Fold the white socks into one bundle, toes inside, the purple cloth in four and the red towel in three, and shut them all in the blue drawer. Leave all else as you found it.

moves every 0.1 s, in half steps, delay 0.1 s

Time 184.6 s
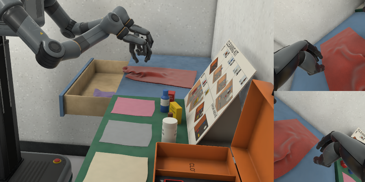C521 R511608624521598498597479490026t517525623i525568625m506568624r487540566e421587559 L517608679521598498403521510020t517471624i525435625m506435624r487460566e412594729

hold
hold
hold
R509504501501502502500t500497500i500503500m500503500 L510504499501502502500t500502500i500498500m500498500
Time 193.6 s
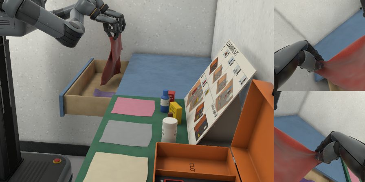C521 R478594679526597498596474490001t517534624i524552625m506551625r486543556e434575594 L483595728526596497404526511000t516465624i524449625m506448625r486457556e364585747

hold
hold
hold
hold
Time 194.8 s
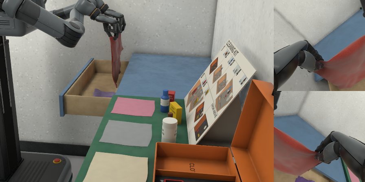C521 R478594679526597498596474490001t517534624i524552625m506551625r486543556e434575594 L483595728526596497404526511000t516465624i524449625m506448625r486457556e364585747

hold
hold
hold
hold
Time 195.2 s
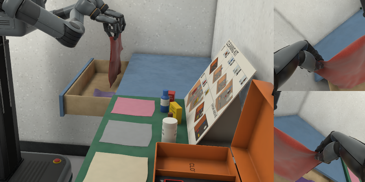C521 R478594679526597498596474490001t517534624i524552625m506551625r486543556e434575594 L483595728526596497404526511000t516465624i524449625m506448625r486457556e364585747

hold
hold
hold
hold
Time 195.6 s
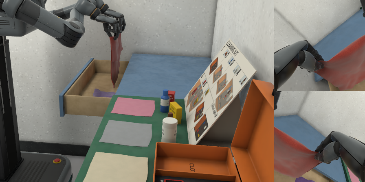C521 R478594679526597498596474490001t517534624i524552625m506551625r486543556e434575594 L483595728526596497404526511000t516465624i524449625m506448625r486457556e364585747

hold
hold
hold
hold
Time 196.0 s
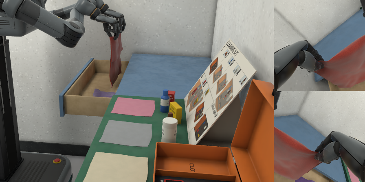C521 R478594679526597498596474490001t517534624i524552625m506551625r486543556e434575594 L483595728526596497404526511000t516465624i524449625m506448625r486457556e364585747

hold
hold
hold
hold
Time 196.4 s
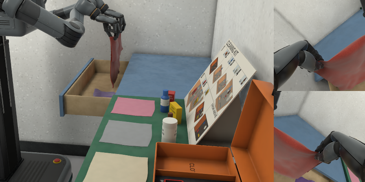C521 R478594679526597498596474490001t517534624i524552625m506551625r486543556e434575594 L483595728526596497404526511000t516465624i524449625m506448625r486457556e364585747

hold
hold
hold
hold
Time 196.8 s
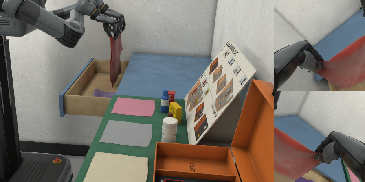C521 R478594679526597498596474490001t517534624i524552625m506551625r486543556e434575594 L483595728526596497404526511000t516465624i524449625m506448625r486457556e364585747

hold
hold
hold
hold
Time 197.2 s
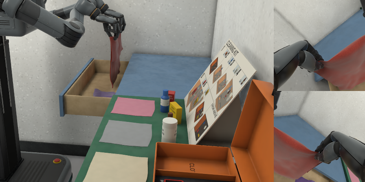C521 R478594679526597498596474490001t517534624i524552625m506551625r486543556e434575594 L483595728526596497404526511000t516465624i524449625m506448625r486457556e364585747

hold
hold
hold
hold
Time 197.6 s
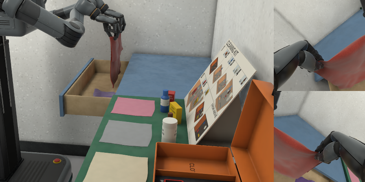C521 R478594679526597498596474490001t517534624i524552625m506551625r486543556e434575594 L483595728526596497404526511000t516465624i524449625m506448625r486457556e364585747

hold
hold
hold
hold
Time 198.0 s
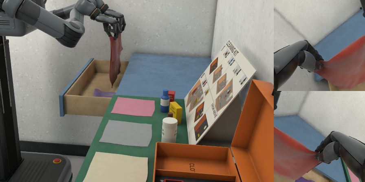C521 R478594679526597498596474490001t517534624i524552625m506551625r486543556e434575594 L483595728526596497404526511000t516465624i524449625m506448625r486457556e364585747

hold
hold
hold
hold
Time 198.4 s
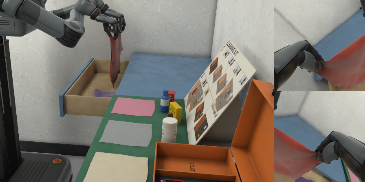C521 R478594679526597498596474490001t517534624i524552625m506551625r486543556e434575594 L483595728526596497404526511000t516465624i524449625m506448625r486457556e364585747

hold
hold
hold
hold
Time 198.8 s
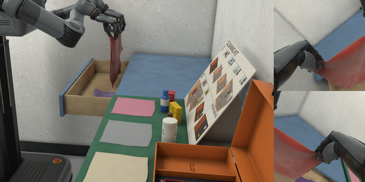C521 R478594679526597498596474490001t517534624i524552625m506551625r486543556e434575594 L483595728526596497404526511000t516465624i524449625m506448625r486457556e364585747

hold
hold
hold
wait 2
R489504500 L490504501501498502500
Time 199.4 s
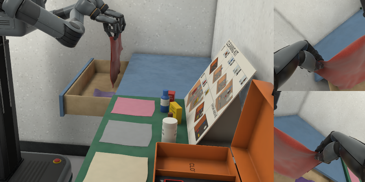C521 R478594679526597498596474490001t517534624i524552625m506551625r486543556e434575594 L483595728526596497404526511000t516465624i524449625m506448625r486457556e364585747

R477510502499500503500 L477512502499498504500
R461522503499500504500 L461522503499500504500
R447532506500500506500e494510500 L449532505500500506500
R443544505501500508500e499504498 L444544505501500508500
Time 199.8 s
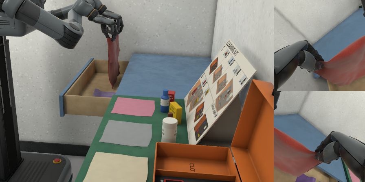C521 R471598679523597498597476490001t517534624i524552625m506551625r486543556e433577594 L477599729523597497403523510000t516465624i524449625m506448625r486457556e356584745

R446552504501500510500e493512498 L447552506501500510500
R451558505501500510500e487516500 L451558505501500510500
R451558506501500510500e494506500 L451560505501500510500
R450558507501500510500e498502501 L449560505501500508500
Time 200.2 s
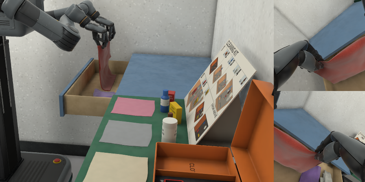C521 R459610680517599498598483490001t517534624i524552625m506551625r486543556e431579594 L465611730516599498402516510000t516465624i524449625m506448625r486457556e344583740

R449560505501500510500e503496503 L449560505501500510500
R449560505500500511500e508488506 L451560505501500510500
R453558504500500511500e510482509 L455560505501500510500
R461560505502500512500e512480509 L461562505500500513500
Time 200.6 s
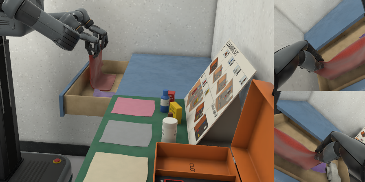C521 R448623682510600499599490489001t517534624i524552625m506551625r486543556e432577595 L453624731509600499401509510000t516465624i524449625m506448625r486457556e336580735

R475560502503500514500e511480507 L473560503500500513500
R502558499502498516500e506492498 L500558500501500515500
R527554497502498516500e500502489 L525554498502500516500
R545552495502500516500e500506487 L545550497503500516500
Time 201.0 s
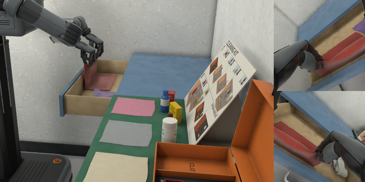C521 R445636682499600500599501490001t517534624i524552625m506551625r486543556e434575595 L450637732499600500401499510000t516465624i524449625m506448625r486457556e340583736

R555548493501500515500 L557548493503500514500
R561546491502500512500 L561546493502500512500
R561544493502500512500 L559542494502500512500
R559542492501500510500 L559542492501500510500
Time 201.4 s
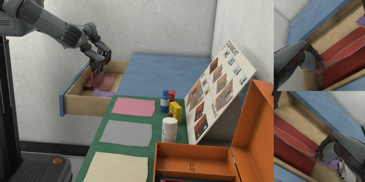C521 R456647681489599501599511489001t517534624i524552625m506550624r486543556e433576594 L462648730488599501401488510000t516465624i524449625m506449625r486457556e357591739

R557540493503500509500 L557540493501500508500
R551538495503500508500e498498511 L551536495501500508500
R541532496502500506500 L541530496501500508500
R528520496501500504500 L528522496
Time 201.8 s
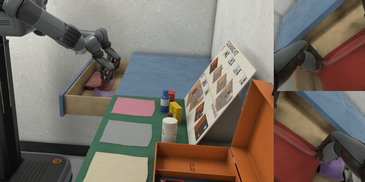C521 R468656680481598502598519490001t517534624i524552625m506550624r486543556e432576597 L474657729481598502403481511000t516465624i524449625m506449624r486457556e373595738

R518512498501500502500 L516512498
L508504497502500499500
R500500500
R499500498500500500500
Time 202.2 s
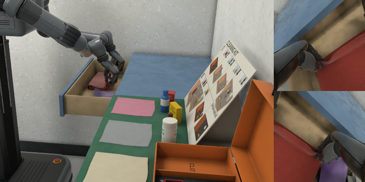C521 R471659679480598502597520490001t517534624i524552625m506550624r486543556e432577598 L477659729479598502403479511000t516465624i524449625m506449624r486457556e375596738

hold
R500500500
Rt505537483i498480491m500485491 Lt505463482i498519491m500515491
R500500500499500496500t503525490i499492497m500495495r500499503 L502500499499500496500t504476490i499508496m500506495r500501503
R502500499500500494500t501502498i501509500m500512500r500497506 L502500499497500492500t502499497i501490500m500489499r500503506
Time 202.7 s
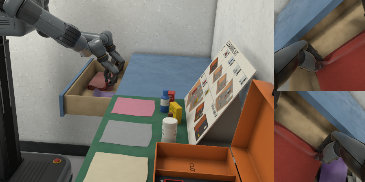C521 R472659679480598502597520490001t517534624i524552625m506550624r486543556e432577598 L477659729480598502403480511000t516465624i524449625m506448624r486457556e375596738

R502498499501500496500t500487499i502519500m500522500r500499506 Lt501514500i502482500m500484500r500501506
Rt500484499i502520498m500521500r500499506 Lt501518500i502480499m500480501r500501506
R500500500t500484500i502517498m500514500r500500506 Li502483499m500485501r500500506
Rt500494500i501507499m500504500 Lt500507500i501493500m500493501
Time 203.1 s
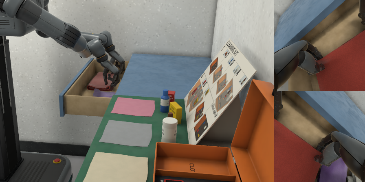C521 R472659679483598502598517490031t517523623i526570625m506572624r487541564e432577597 L477659729483598501402483511030t517477624i526430625m506430624r487459564e374596737

Ri500501500r500500502 Lt500501500m500499500r500500502
R500500500499500498500 Li500501500
R502500499499500496500t500501500 L502498499501500496500
R504498499499500492500 L504498501501500491500
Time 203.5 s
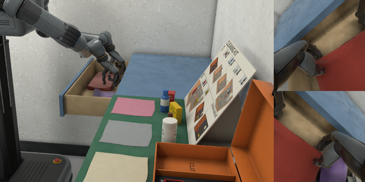C521 R472659679484599502598517490037t517520623i526574624m506573624r487540567e432577598 L477659729483599501402483511037t517480624i526427625m506427625r487460567e374596737

R506496500499500485500 L506498500499500485500
R508496499499500479500 L510496499497500480500
R508494499498500477500 L510494499496500478500
R508488499498500477500 L508488497498500475500
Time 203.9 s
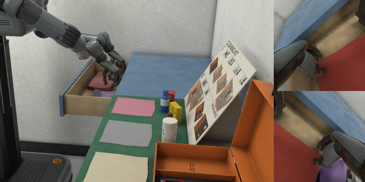C521 R474658679496600501599504490036t517520623i526573624m506573624r487540567e431577598 L480659729495600500401495511037t517480624i526427624m506427625r487460567e369597735

R502474499497500480500 L499476498498500477500
R493460498498500484500e513486493 L492460501498500484500
R487446498497500486500e518478490 L487444500498500488500
R484434497499500490500e518478485 L483434500499500490500
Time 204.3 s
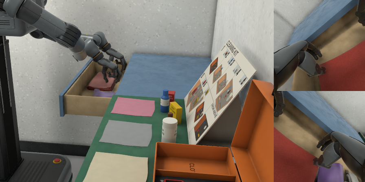C521 R474651679510599499599490490036t517520623i526573624m506573624r487540567e434575596 L480652729510599499401510511037t517480624i526427624m506427625r487460567e362596735

R482424491500500494500e519476476 L482426498
R483418487499500496500e520474474 L483418495499500496500
R485416482499500496500e520472472 L485414495499500496500
R485414480e518472473 L485414495
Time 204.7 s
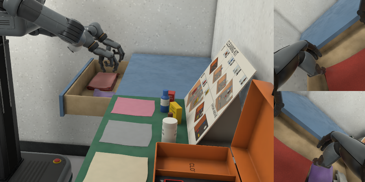C521 R471634677516599499598484490036t517520623i526573624m506573624r487540567e438569590 L476635728515599498402516510037t517480624i526427624m506427625r487460567e356591738

R485416482499500498500e515472476 L485416495499500498500
R486426484e512476481 L487426494499500498500
R491444486497500499500 L492444496
R495466491 L495466498
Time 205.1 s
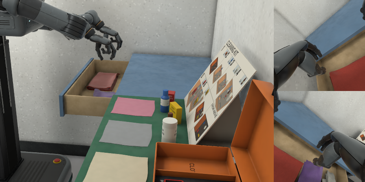C521 R467616673517598499598483490036t517520623i526573624m506573624r487540567e441564585 L473617727517598498402517510037t517480624i526427624m506427625r487460567e354587741

R499484498 L498486501500500500500
R500496500
L500500500
hold
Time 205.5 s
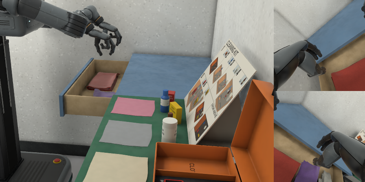C521 R467613672517598498598483490036t517520623i526573624m506573624r487540567e441563585 L473614727517599498402517510037t517480624i526427624m506427625r487460567e354587741

R500498500 L499498498
R500488500e501488502 L500488500e500492494
R498472501e501470502 L500472500e500476494
R498460501e500460500 L500460500e499462498
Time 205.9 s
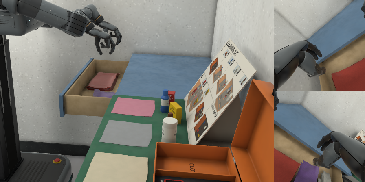C521 R467610672517598498598483490036t517520623i526573624m506573624r487540567e441560585 L473611727517599498402517510037t517480624i526427624m506427625r487460567e354584741

R499460498e500460500 L499458498e498458501
R499468498e500468500 L500468500e498466501
R500484500e500482500 L500484500e497482499
hold
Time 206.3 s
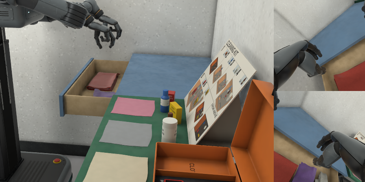C521 R467603672517598498598483490036t517520623i526573624m506573624r487540567e441553585 L473604727517598498402517510037t517480624i526427624m506427625r487460567e354577741

hold
L500500500
hold
Lt500498500i500501500m500502500
L490506501499500498500t500495500i500504500m500505500
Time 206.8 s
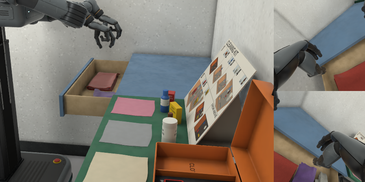C521 R467604672517598498598483490036t517520623i526573624m506573624r487540567e441553585 L473604727517599498402517510036t517480624i526427624m506427625r487460567e354577741

L475514502501500496500m500505500
L451526505499500492500t500495500i500504500m500505500
L430540506498500488500t500496500i500504500m500505500
L416548508499500485500t500496500i500504500m500505500
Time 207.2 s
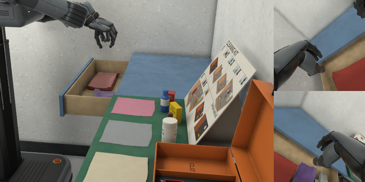C521 R467604672517598498598483490036t517520623i526573624m506573624r487540567e441553585 L463610728523597498403523510025t517474624i525432624m506433625r487460567e340575734

L410552510498500484500t500496500i500504500m500505500
L410554510497500484500t499496500i500504500m500505500
L410556510497502484500t499495500i500504500m500505500
L427544509498500488500t500495500i500504500m500505500
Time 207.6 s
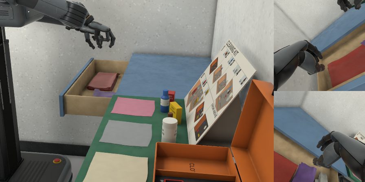C521 R467604672517598498598483490036t517520623i526573624m506573624r487540567e441553585 L444621730535594496407535510014t517469624i525437624m506440625r487460567e320561725

L448532510499498492500t500495500i500504500m500505500e470470475
L460528506497500492500t500495500i500504500m500505500e476512438
L463524502499502492500t500495500i500504500m500505500e480528420
L460526499499502490500t500495500i500504500m500505500e485526422
